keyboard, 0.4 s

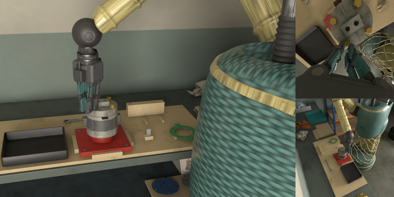R -170 464 1041, 0 100 1, 85 1 -53, 12. Base. Camera 642, 1 38 92, 100 -3 0

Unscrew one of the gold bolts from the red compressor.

> d19 q51 x5
